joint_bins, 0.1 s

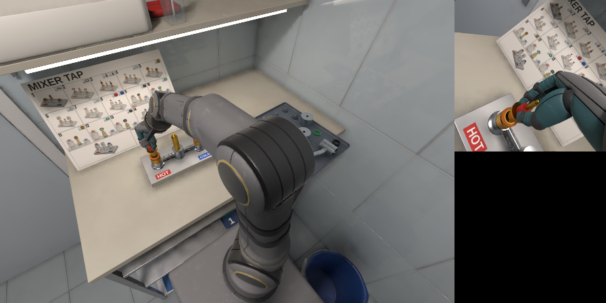R joints -34 0 -32 115 26 31 -35, 485 74 119, -1 6 -100, 94 34 1, 10, tips 13 26 104, 20 48 106, 6 50 105. Torso joints 464. Base. Head -34 50. Camera 3 115 592, 53 -36 -76, -56 -83 0

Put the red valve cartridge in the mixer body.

129 131 128 130 135 125 121 0 128 128 128 128 128 128 128 128 128 128 128 128 128 128 128
